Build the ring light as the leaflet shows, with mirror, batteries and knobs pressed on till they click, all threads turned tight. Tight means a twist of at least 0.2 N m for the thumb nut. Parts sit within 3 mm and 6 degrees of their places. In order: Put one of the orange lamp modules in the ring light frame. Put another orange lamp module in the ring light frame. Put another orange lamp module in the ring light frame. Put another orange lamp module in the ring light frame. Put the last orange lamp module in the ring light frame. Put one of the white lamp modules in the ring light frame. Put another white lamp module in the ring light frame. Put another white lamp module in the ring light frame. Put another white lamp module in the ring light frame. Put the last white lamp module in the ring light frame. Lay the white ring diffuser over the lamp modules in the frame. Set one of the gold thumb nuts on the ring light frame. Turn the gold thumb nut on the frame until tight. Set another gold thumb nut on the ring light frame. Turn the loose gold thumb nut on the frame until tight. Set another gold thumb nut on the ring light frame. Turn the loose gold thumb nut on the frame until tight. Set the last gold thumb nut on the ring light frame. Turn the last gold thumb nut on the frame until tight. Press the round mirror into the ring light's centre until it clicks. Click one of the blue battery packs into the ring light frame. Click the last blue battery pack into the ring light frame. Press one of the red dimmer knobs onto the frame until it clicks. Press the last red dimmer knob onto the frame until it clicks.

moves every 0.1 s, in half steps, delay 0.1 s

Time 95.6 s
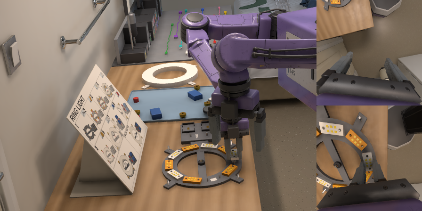C525 R530712597500600500600500497023e512630674 L523652508500600500587500451094e605601491

hold
R498502501
R498506501
R498512501
R500514500500498500500
R500514500
R500514500
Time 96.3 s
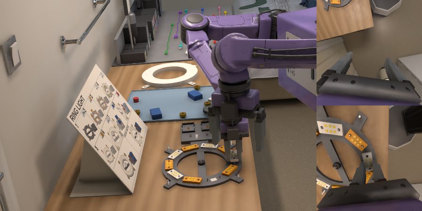C525 R530714597500600500600500497023e512631674 L523652508500600500587500451094e605601491

R500514500
R500514500
R500510500
hold
hold
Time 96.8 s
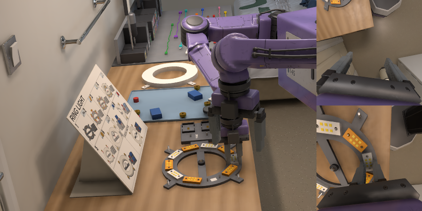C525 R530717597500600500600500498023e512633674 L523652508500600500587500451094e605601491

R500502500500500500510
hold
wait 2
R500498500
R499478503500502500500
R494456508500504500500e502480518
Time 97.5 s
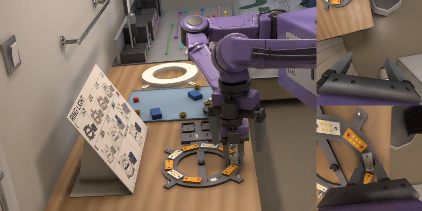C525 R530717597500600500600500498033e512633674 L523652508500600500587500451094e605601491

R476446535500510500500
R454452565500514500507
R434472595500518500500e520482607
R424486609500520500500e528498619
R419496614500520500500e536508617
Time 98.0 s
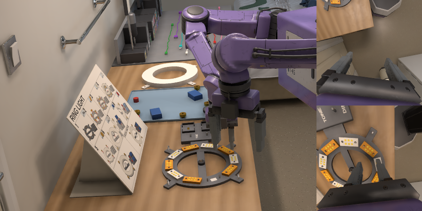C525 R522708608500600500599500489040e514627685 L523652508500600500587500451094e605601491

R419498614502520499500e541510613
R417500615502520499500e546512603
R419502614502520499500
R420502616502520499500
R422500618500520500500
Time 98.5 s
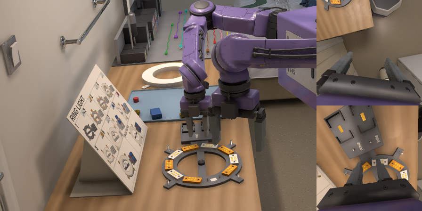C525 R504708632500600500597500474040e522630709 L523652508500600500587500451094e605601490

R430500621500520500500e557516572
R444500625501520502500
R469500632503520501500
R491500635503520501500
R520500634502520499500
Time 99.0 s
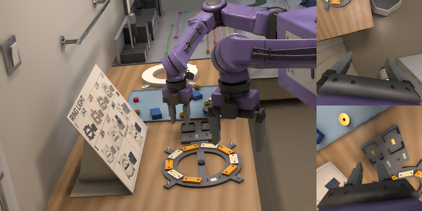C525 R492708659500600500592500460040e535632726 L523652508500600500587500451094e605601491

R544500629500520500500
R563500623500520500500
R575500616502520499500
R583500614502520499500
R586500611502520499500
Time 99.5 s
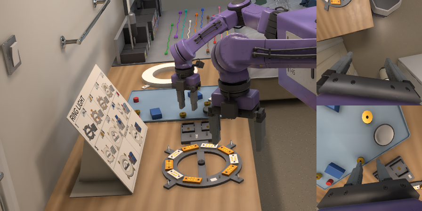C525 R503708686500600499585500447040e561639741 L523652508500600500587500451094e605601491

R586500611502520499500e657536512
R584500612502520499500e652530497
R584502610502518499500
R578502605502518499500
R566506588501516497500
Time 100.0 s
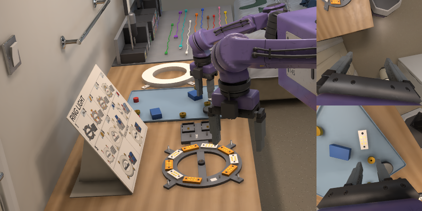C525 R520708710499600499576500435040e595647744 L523652508500600500587500451094e605601491

R551508566501512497500
R529512539
R514514518
R504512505
R500508500
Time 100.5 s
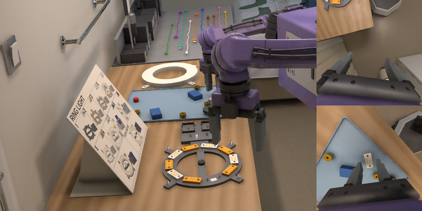C525 R528710721500600500572500430040e610650739 L523652508500600500587500451094e605601491

hold
hold
hold
R498514501
R496528499
R496538499e494514500
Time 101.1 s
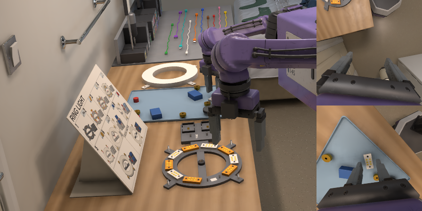C525 R528712721500600500572500430040e610650739 L523652508500600500587500451094e605601491

R496538499
R497526499
R500514500
hold
R500500500500500500477
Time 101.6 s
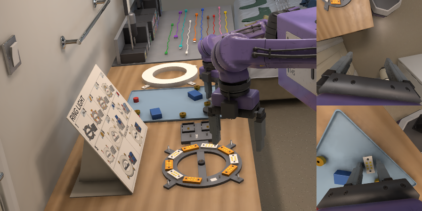C525 R528718721500600500572500430040e609652739 L523652508500600500587500451094e605601491

hold
R500500500
hold
R500496500
R500476500500502500493
R492456496500502500504
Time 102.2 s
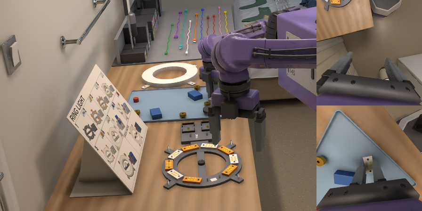C525 R528717721500600500572500430023e609652739 L523652508500600500587500451094e605601491

R463448483500506500500
R426456467500508500500
R397472453500510500500
R382488446500510500500
R379496438501512502500
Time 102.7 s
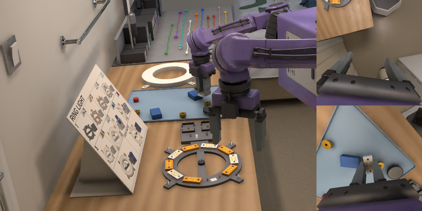C525 R513709714501600500568500426023e590646744 L523652508500600500587500451094e605601491

R382498429501512502500
R396498414499512503500
R414500397499512503500
R443500382499512503500
R466500370501512502500
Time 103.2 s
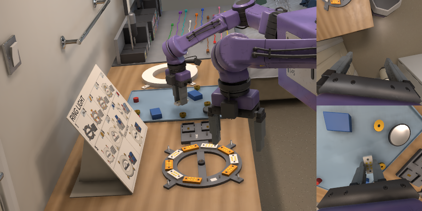C525 R493709698501600500561500421023e566640742 L523652508500600500587500451094e605601491

R494500365500512500500
R511500364500512500500
R523500364498512501500
R526500366498512501500
R528500365498512501500
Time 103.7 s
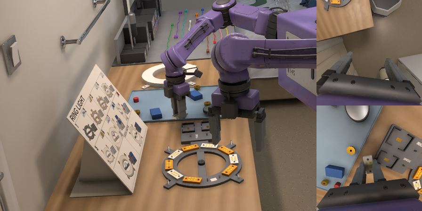C525 R493709669500600501554501416023e546635734 L523652508500600500587500451094e605601491

R528498365498512501500
R530498364498510501500
R528498365498510501500e422480408
R528500365498512501500e428482399
R528500365497512499500e434486393
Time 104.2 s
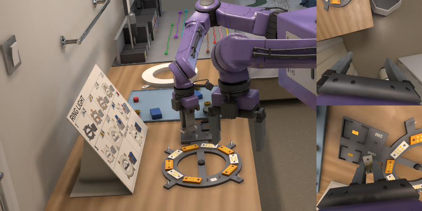C525 R499709640500600501547501412023e528629718 L523652508500600500587500451094e605601491

R528500365497512499500e442486386
R528498365498512501500e449490382
R528498365498512501500e458492377
R528500365498512501500e467494372
R527500363498510501500e477500369
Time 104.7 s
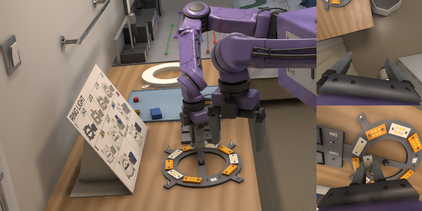C525 R505709609500600501538501407023e514626687 L523652508500600500587500451094e605601491

R527500363498510501500e486504372
R527500367498512501500e496510375
R525500376498512501500e504510383
R519506397498510501500e509514403
R515512424498506501500
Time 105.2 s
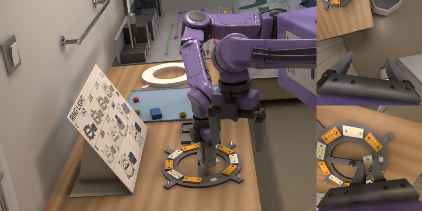C525 R511709584500600501531501405023e513627665 L523652508500600500587500451094e605601491

R507516456498504501500
R502516480
R499512496
R498508501
hold
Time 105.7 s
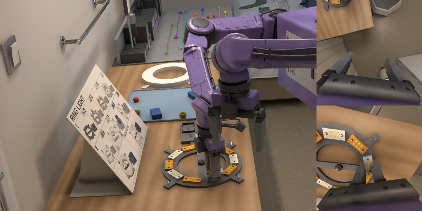C525 R513712576500600500528500404023e514629655 L523652508500600500587500451094e605601491

hold
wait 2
R496504501
R496508501
R496512501
R499514503
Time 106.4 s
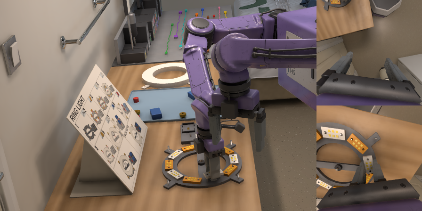C525 R512713576500600500528500404023e514630655 L523652508500600500587500451094e605601491

R499514503
R500514500
R500514500
R500514500
hold
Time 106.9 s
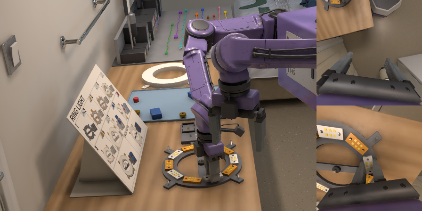C525 R512716576500600500528500404023e514631655 L523652508500600500587500451094e605601491

hold
hold
R500502500500500500510
hold
hold
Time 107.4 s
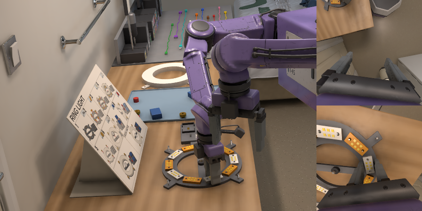C525 R512717576500600500528500404033e514632655 L523652508500600500587500451094e605601491

hold
R500490500
R501468502e499490509
R498448520
R495440556
R493450595500498500533e492460593
R489468621e495470621
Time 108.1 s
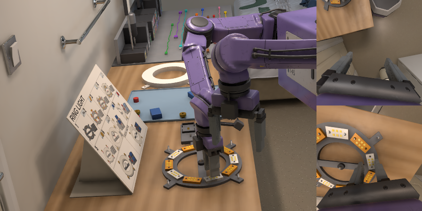C525 R511710579500600500528500404033e514628659 L523652508500600500587500451094e605601491

R487486636e502484630
R487496641e511490633
R489500642e522494634
R489500642502498499500e532500633
R490502644e544508635
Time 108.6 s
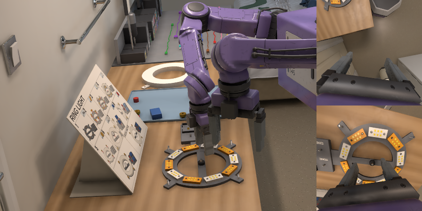C525 R509706607500600499529499404066e514623686 L523652508500600500587500451094e605601491

R488502645e555512631
R487502643e567516630
R487502643e578522624
R489500642e588528617
R490502644502498499500e598532609
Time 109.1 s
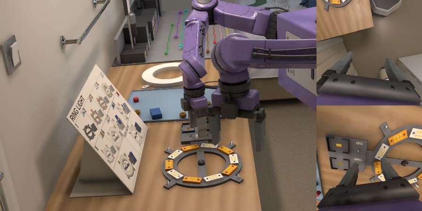C525 R506706637500600499530499405066e527626715 L523652508500600500587500451094e605601491

R489502642e606538600
R487502643
R487502643
R488502645
R488502645
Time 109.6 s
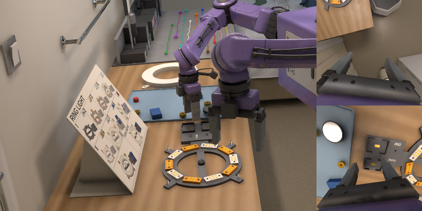C525 R503706670500600499531499405066e554636738 L523652508500600500587500451094e605601491

R488502645
R488502645502498499500
R488502645
R490502644
R490500644
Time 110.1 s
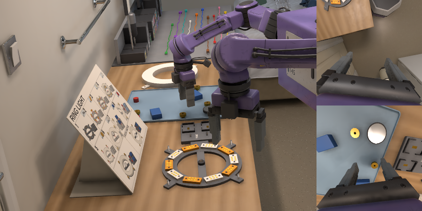C525 R500706697500600499531499405066e570643743 L523652508500600500587500451094e605601491

R488500645
R488500645
R487502643502498499500
R487502643
R487502643
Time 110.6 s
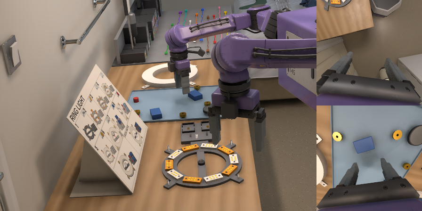C525 R497706727500600499532499405066e580647744 L523652508500600500587500451094e605601491

R488500645
R487500643
R488500640
R490502625
R491506604
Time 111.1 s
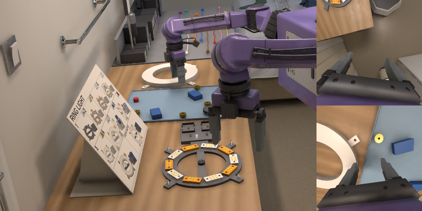C525 R494706757500600499532499405066e577647744 L523652508500600500587500451094e605601491

R494510573503498501500
R496512541
R499512517
R499510504
hold
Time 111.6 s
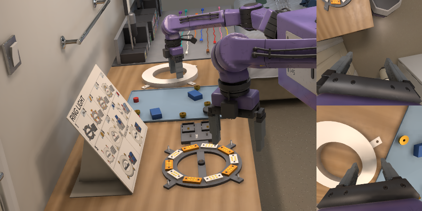C525 R493708772500600500533500406066e572645744 L523652508500600500587500451094e605601491

hold
hold
hold
R502518499
R504534499
R504548499
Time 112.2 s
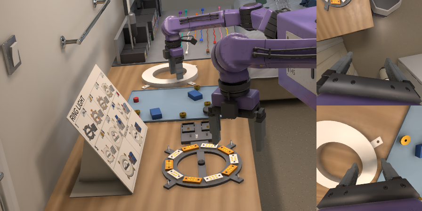C525 R493710772500600500533500406066e572645744 L523652508500600500587500451094e605601491

R502544499
R500532500
hold
hold
R500500500500500500476
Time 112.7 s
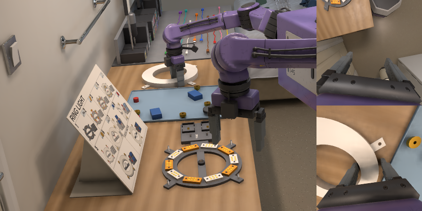C525 R493718772500600500533500406066e571644743 L523652508500600500587500451094e605601491

hold
hold
hold
R500496500
R502476499500500500493
R501452491500500500504
